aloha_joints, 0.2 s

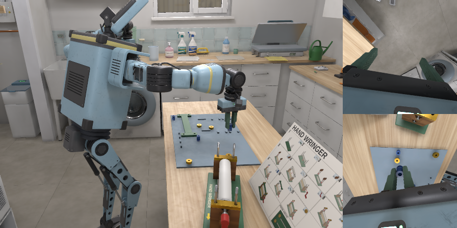R joints 91 114 -80 94 -83 84 95, 216 -698 192, 0 0 -100, -91 41 0, 17. L joints 122 63 -79 117 -72 108 -122, 388 304 336, 0 0 -100, 0 100 0, 110. Torso joints 471. Base. Camera -684 -1320 689, 62 69 -38, 74 -67 -1
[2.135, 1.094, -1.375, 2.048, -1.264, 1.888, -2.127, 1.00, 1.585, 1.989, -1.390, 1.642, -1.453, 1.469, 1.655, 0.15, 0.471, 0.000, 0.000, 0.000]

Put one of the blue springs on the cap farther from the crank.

[2.131, 1.093, -1.377, 2.048, -1.267, 1.886, -2.129, 1.00, 1.596, 2.043, -1.391, 1.522, -1.439, 1.502, 1.578, 0.00, 0.472, 0.000, 0.000, 0.000]
